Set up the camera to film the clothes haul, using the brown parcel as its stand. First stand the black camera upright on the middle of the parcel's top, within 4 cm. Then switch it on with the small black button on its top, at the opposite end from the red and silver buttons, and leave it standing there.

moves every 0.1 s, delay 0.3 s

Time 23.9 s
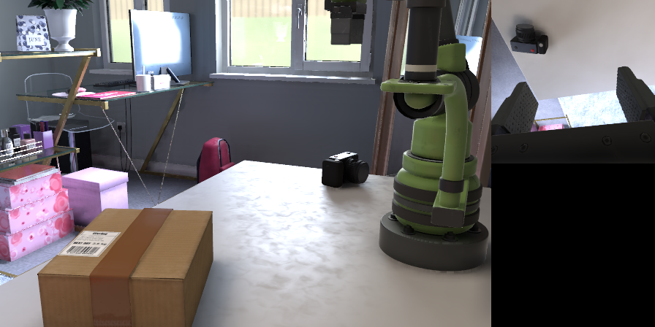C514 R554504518500600500458500409094

hold
R499505502500497499500
R498514506499492498500
R496526511498485496500
R495538516498479495500
R494547520498474493500
R494553524499470492500
R495556525500468491500
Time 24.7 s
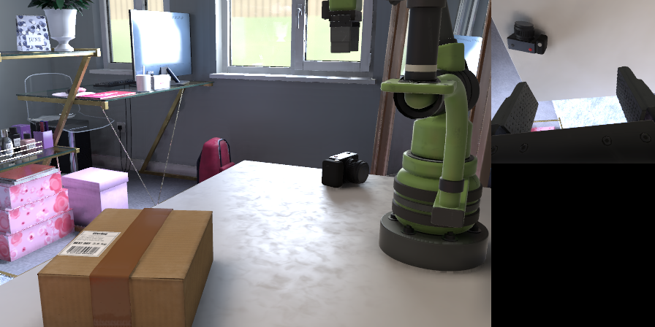C514 R553510520503600499468500405094

R495557526501467491500
R496558526502467491500
R496558527502467491500
R497558528503467492500
R498558528504467492500
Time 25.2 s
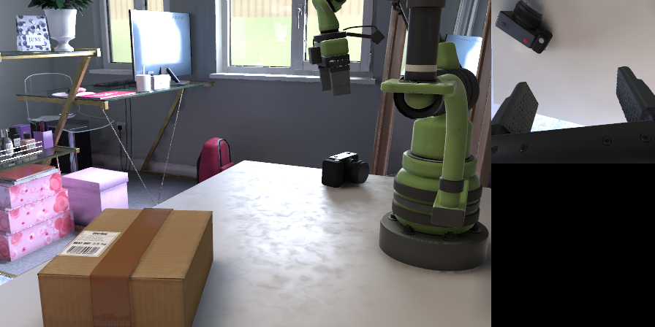C514 R551533530516599502512500401094

R500555526505468493500
R502551523505471494500
R503541519504476495500
R503532515504482496500
R502520510503488498500
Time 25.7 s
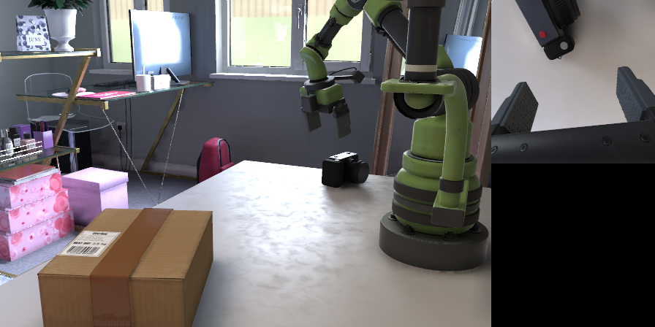C514 R550557542524596516557500418094

hold
R501503502
hold
hold
R501502501
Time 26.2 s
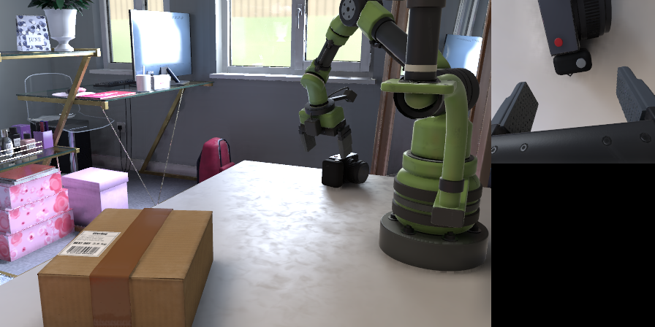C514 R551568547523594525573500432094

R504515504
R508529507
R510540509
R510542510
R508535508
R506526506500499500460
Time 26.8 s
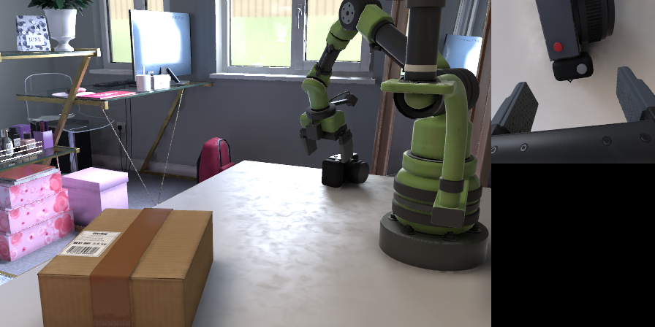C514 R552572548523594525573500432094

R503514503500499500460
R501507502501500500460
R501502501500500500460
R500501500500500500490
R500501500500500500490
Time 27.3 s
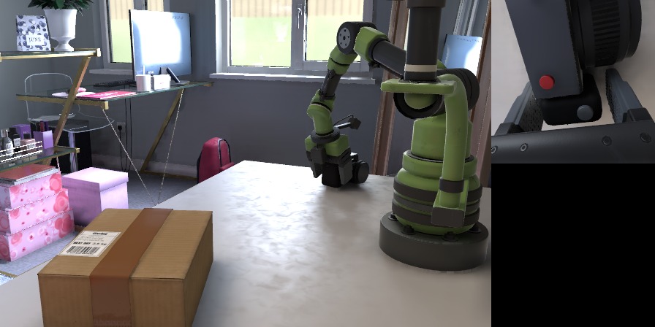C514 R555586551523594525573500432060

R500501500500500500490
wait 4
R498492498
R495481496
R490465493
R485453490501499499500
R478447485501492499500
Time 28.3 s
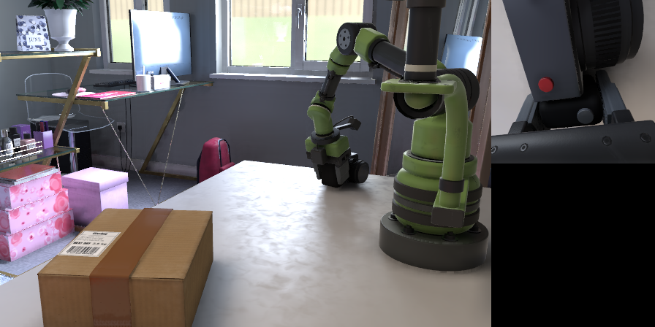C514 R555585551523594525573500432051

R471446481500484500500
R464451475500479500500
R459458469500476500500
R454467464500476499500
R452475460500476499500
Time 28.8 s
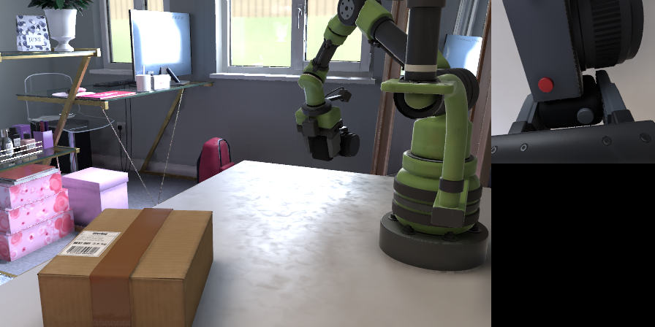C514 R547566545520594528580500440051

R450484457500476500500
R450491455500475500500
R450496453500475500500
R451498452500475500500
R453499450500476500500
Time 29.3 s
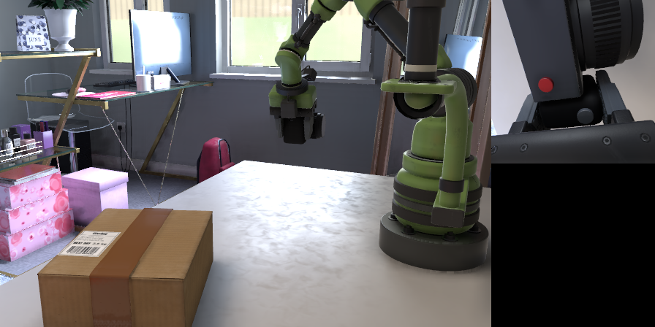C514 R527554529510594533596500471051

R454499448500476500500
R456499446500475500500
R458499445500475501500
R460499444500475501500
R461499442500476501500
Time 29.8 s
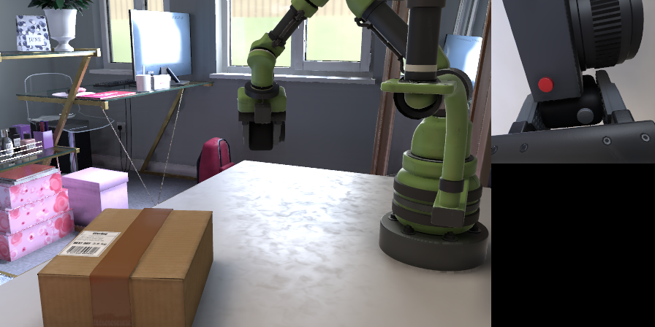C514 R505554506497594534599499511051

R463499441500476500500
R465499439500476500500
R468499438500475500500
R470499437500475501500
R473499436500475501500
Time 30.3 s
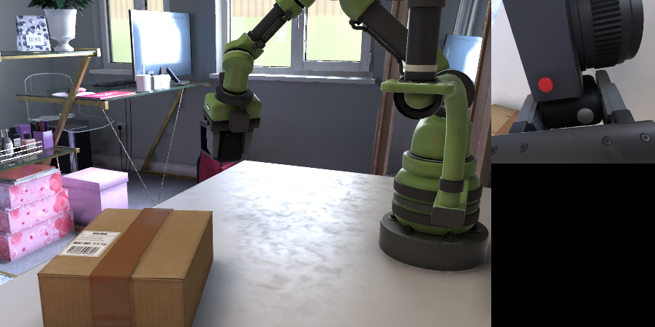C514 R491554484486594531591499542051

R475499435500476501500
R478499434500476501500
R480499433500475501500
R483499432500475501500
R485499432500475501500
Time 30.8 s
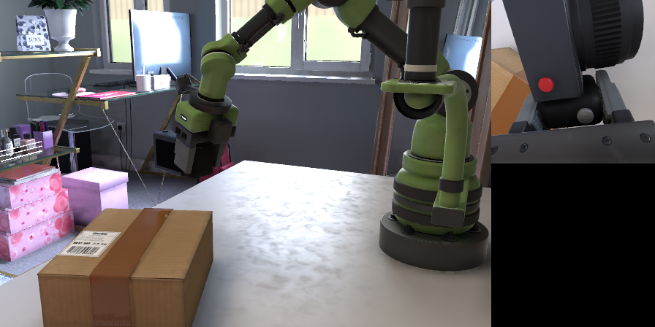C514 R479554457476594524570500571051

R488501431500476501500
R491504432500476501500
R494509438500479501500
R496513446500482501500
R497516460500489501500
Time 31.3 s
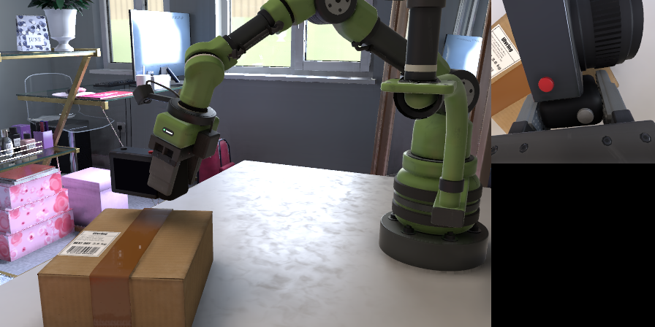C514 R473555429470594514541500591051

R498516473
R499511486500498501500
hold
hold
hold
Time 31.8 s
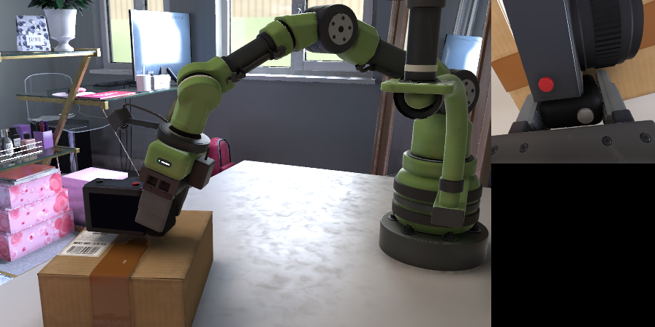C514 R471561410467594508523500597051

R499500499
R499501500
R500503500
R500504500
R500504500
R500504500
